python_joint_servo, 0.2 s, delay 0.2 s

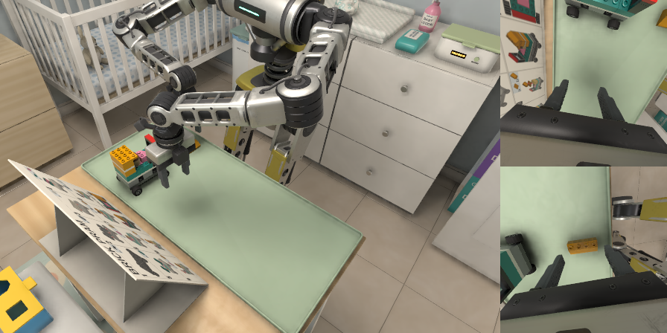R joints 63 29 -95 117 -119 86 -9, 304 -62 64, 0 0 -100, -99 -16 0, 75. L joints 88 29 -103 88 -92 76 -28, 480 116 136, 0 0 -100, -100 -4 0, 56. Torso joints 456. Base. Camera 789 657 787, -52 -48 -71, -71 71 4
right.servo_j([1.092, 0.505, -1.650, 2.045, -2.084, 1.496, -0.156])
right.gripper.move(0.075)
left.servo_j([1.529, 0.498, -1.789, 1.532, -1.603, 1.329, -0.483])
left.gripper.move(0.056)
torso.move(0.456)
base.move(0.000, 0.000, 0.000)

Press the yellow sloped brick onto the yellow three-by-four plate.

right.servo_j([1.060, 0.502, -1.656, 2.020, -2.117, 1.480, -0.092])
left.servo_j([1.505, 0.738, -1.830, 1.681, -1.658, 1.277, -0.563])
torso.move(0.457)
